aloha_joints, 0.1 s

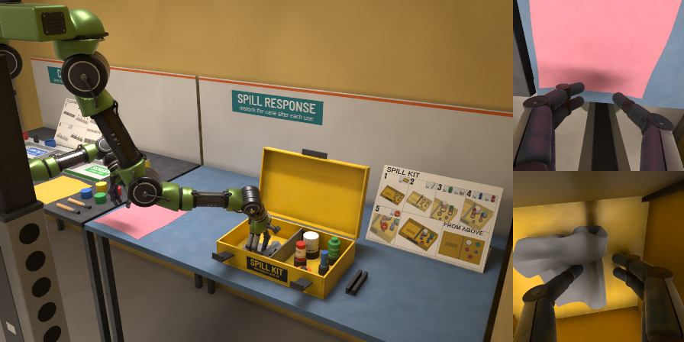R joints 44 13 69 27 -59 126, 456 -539 852, -10 0 -99, -99 0 10, 42, tips 0 -31 146, 12 28 146, -12 28 147. L joints -15 -11 108 38 -86 106, 380 71 927, 0 0 -100, 0 -100 0, 40, tips 0 29 145, 12 -28 146, -12 -28 147. Torso joints 782. Base. Camera -718 -1299 1736, 78 51 -38, 54 -84 -1
[-0.259, -0.196, 1.885, 0.671, -1.497, 1.846, 0.32, 0.000, 0.029, 0.145, 0.012, -0.028, 0.146, -0.012, -0.028, 0.147, 0.771, 0.227, 1.205, 0.476, -1.030, 2.205, 0.33, 0.000, -0.031, 0.146, 0.012, 0.028, 0.146, -0.012, 0.028, 0.147, 0.782, 0.000, 0.000, 0.000]

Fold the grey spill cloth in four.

[-0.259, -0.196, 1.885, 0.671, -1.497, 1.846, 0.32, 0.000, 0.029, 0.145, 0.012, -0.029, 0.146, -0.012, -0.029, 0.147, 0.770, 0.225, 1.216, 0.473, -1.038, 2.211, 0.31, 0.000, -0.030, 0.145, 0.012, 0.027, 0.147, -0.012, 0.028, 0.147, 0.782, 0.000, 0.000, 0.000]
